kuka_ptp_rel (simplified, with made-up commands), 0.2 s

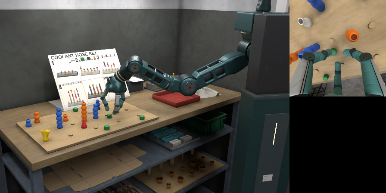R joints -88 57 63 -17 -74 -161, 141 642 55, 6 13 -99, -40 -91 -14, 37, tips 0 -27 153, 23 13 153, -23 13 153. Torso joints 558. Base. Camera -1182 781 548, 93 -20 -31, -21 -98 2

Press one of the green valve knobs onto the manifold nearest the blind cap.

PTP_REL {A1 0.00, A2 0.13, A3 -0.04, A4 0.01, A5 -0.09, A6 -0.02}
GRIP(37.2)
